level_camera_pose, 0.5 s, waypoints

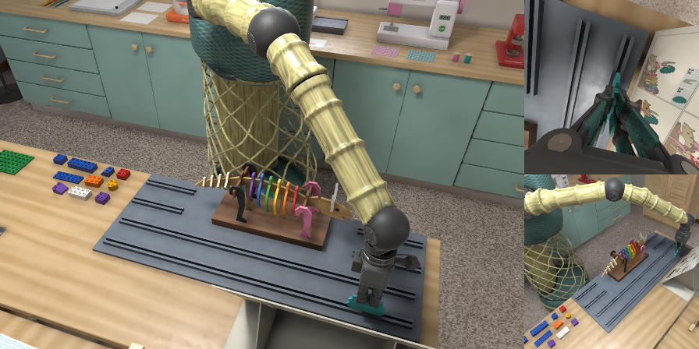R 235 857 561, 1 100 0, -31 0 -95, 5. Base. Camera 935, 0 66 75, 100 1 0
R559714390501600500469500405005 B500500500

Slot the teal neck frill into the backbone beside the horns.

R551685412500600500424500435000
